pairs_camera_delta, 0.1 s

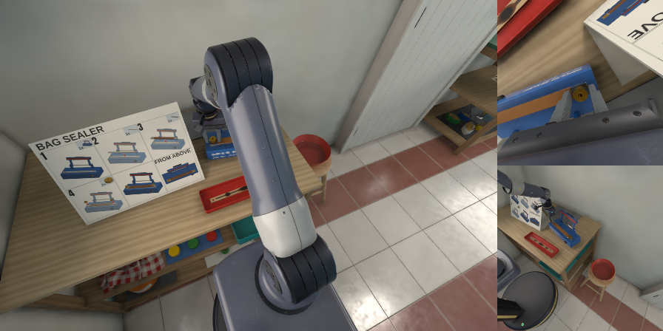R -138 -104 844, 0 58 82, -99 9 -6, 35. Base. Head -22 54. Camera 724, 0 -58 -81

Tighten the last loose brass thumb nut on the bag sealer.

position x=-1 y=+0 z=+0 rotation rx=+0.0 ry=-15.3 rz=-21.5 | base forward=+0 left=+0 turn_left=+0.0
